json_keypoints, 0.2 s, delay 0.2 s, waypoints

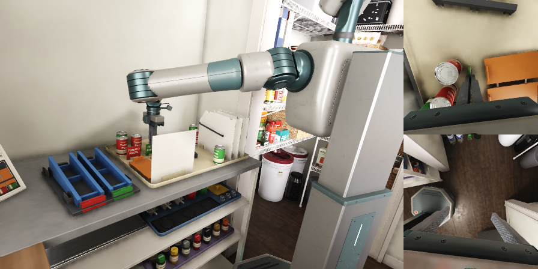R 278 -497 143, 0 0 -100, 0 -100 0, 128. L 557 522 53, 0 0 -100, -95 -32 0, 4. Base. Camera -527 752 467, 87 -40 -29, -39 -92 10
{"right": {"points": [278.1, -497.6, 263.0, 277.9, -423.5, 143.0, 277.9, -571.5, 142.9]}, "left": {"points": [557.8, 522.0, 173.3, 546.2, 518.3, 53.3, 568.7, 525.9, 53.3]}, "base": [0.0, 0.0, 0.000]}

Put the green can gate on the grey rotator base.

{"right": {"points": [277.9, -497.2, 263.2, 277.7, -423.1, 143.3, 277.7, -571.1, 143.1]}, "left": {"points": [557.2, 522.1, 203.2, 547.6, 518.6, 83.2, 566.9, 525.4, 83.3]}, "base": [0.0, -0.1, 0.000]}
